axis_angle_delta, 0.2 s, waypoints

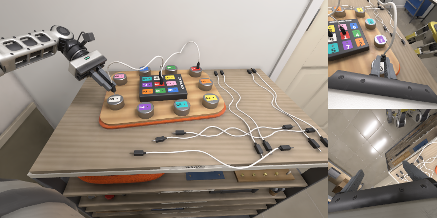R 343 -381 292, 0 0 -100, 0 100 0, 110. L 419 391 127, -3 -79 -62, -100 3 0, 12. Base. Head 26 43. Camera 114 36 425, 65 32 -69, 44 -90 0

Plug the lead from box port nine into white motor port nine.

left position: 0.4 0.0 -1.1; rotation: 0.62 -0.31 0.72 0.2; gripper: 0.0
base: 0.0 0.0 0.0
